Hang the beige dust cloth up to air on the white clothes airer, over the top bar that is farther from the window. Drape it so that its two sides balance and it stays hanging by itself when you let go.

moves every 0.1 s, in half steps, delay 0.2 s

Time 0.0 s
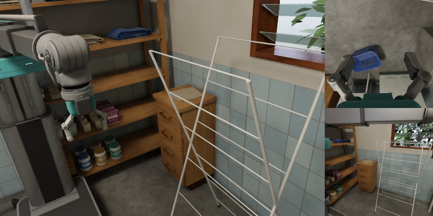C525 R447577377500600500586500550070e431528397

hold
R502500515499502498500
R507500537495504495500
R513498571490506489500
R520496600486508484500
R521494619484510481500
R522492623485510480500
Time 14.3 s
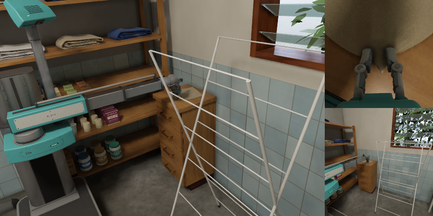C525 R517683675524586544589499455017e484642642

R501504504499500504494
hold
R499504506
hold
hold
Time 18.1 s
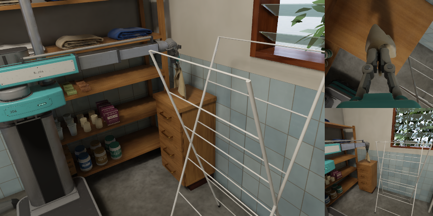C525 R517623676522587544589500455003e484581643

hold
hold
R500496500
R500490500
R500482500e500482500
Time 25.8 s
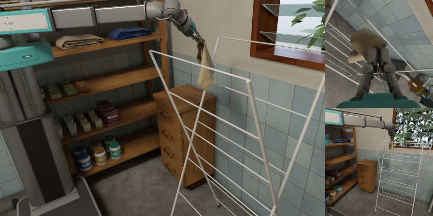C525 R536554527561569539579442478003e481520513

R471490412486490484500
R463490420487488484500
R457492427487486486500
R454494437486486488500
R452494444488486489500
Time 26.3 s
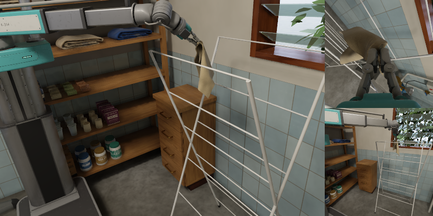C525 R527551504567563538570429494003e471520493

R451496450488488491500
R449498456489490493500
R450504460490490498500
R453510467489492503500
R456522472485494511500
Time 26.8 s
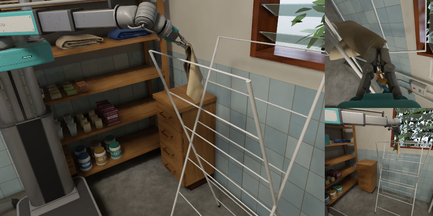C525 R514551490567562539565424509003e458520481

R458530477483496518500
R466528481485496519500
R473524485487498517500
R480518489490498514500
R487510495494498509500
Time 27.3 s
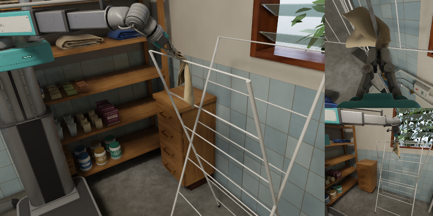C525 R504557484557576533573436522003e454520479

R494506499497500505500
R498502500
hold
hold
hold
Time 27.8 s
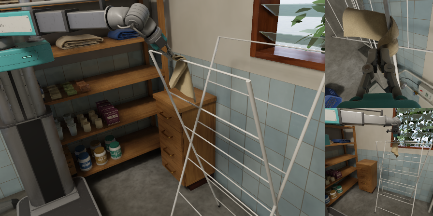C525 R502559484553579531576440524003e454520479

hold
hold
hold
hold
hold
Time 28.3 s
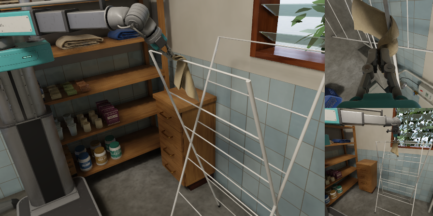C525 R502559484553579531576439524003e454520479

hold
hold
hold
R500500500
R500510500e500510498
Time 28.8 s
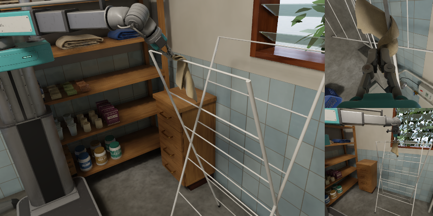C525 R502559484553579531576439524003e454520479

R500524500e500526498
R500540500e502538500
R500552500e504544501
R500558500e506546501
R500556500e504544501
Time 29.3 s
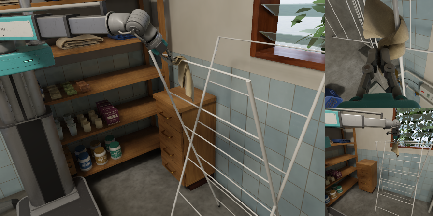C525 R502566484553579530576440524003e454528479

R500552500e502544500
R500552500e500544500
R500552500e500544500
R500550500e500544498
R498540500e497544497
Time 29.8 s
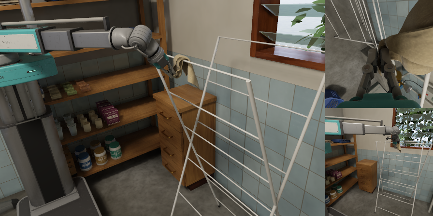C525 R502579484552580530577441524003e454540479

R498526500e495530497
R500508500
hold
hold
hold
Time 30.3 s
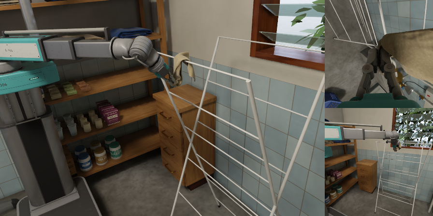C525 R502585484553579531576439524003e454546479

hold
hold
hold
hold
hold
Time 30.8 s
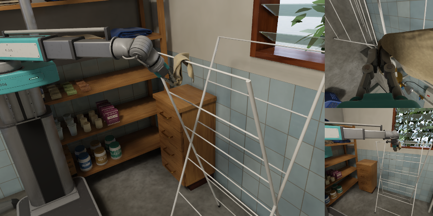C525 R502585484553579531576439524003e454546479

hold
hold
hold
hold
hold
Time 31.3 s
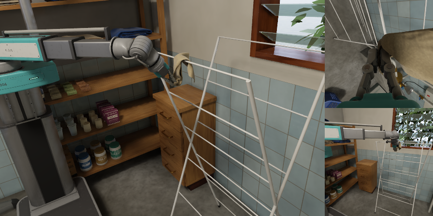C525 R502585484553579531576439524003e454546479

hold
hold
hold
hold
hold
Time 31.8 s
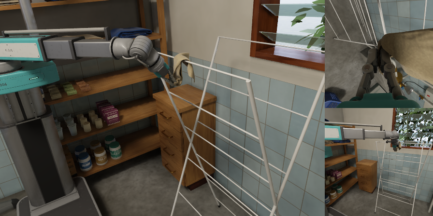C525 R502585484553579531576439524003e454546479

hold
hold
hold
R500500500500500500515
R498500500
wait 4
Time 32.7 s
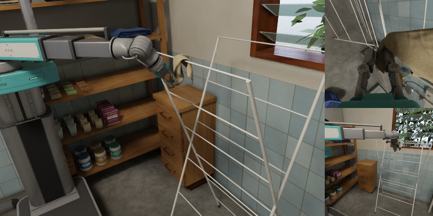C525 R502585484553579531576439524018e453546479

R500498500500500500514
hold
R496500499
R494500499
R489500495500502500507
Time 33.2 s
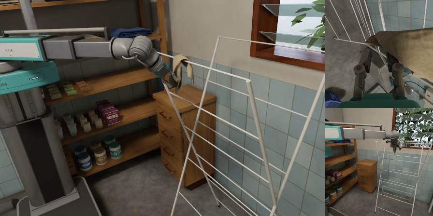C525 R502585483553579531576440524029e453546479

R479502493500502502500
R468502490499504504510
R453504484497506503500
R437506480497508505515
R424506474496510507500
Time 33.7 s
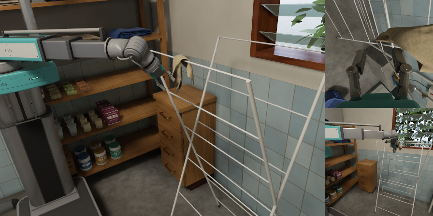C525 R495586481553580528578441522044e447546478

R421506471496510507513
R424506474496510507500
R435506479498510508514
R453504484499508506500
R472502489
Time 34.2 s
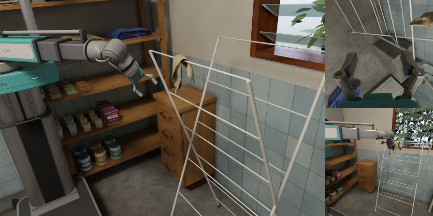C525 R475587474550584521583447516065e429546476

R489502495
R498500500
hold
hold
hold
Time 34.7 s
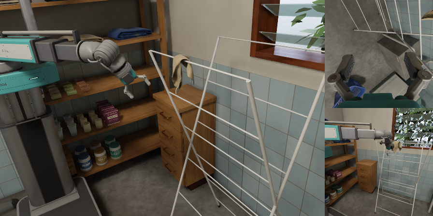C525 R471588473549585520584448515070e426546475

hold
hold
hold
hold
hold
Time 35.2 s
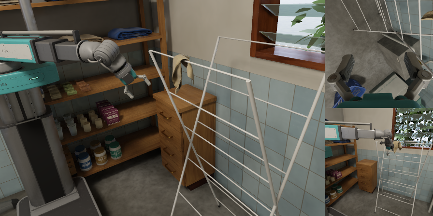C525 R471588473549585520584448515070e426546475

done
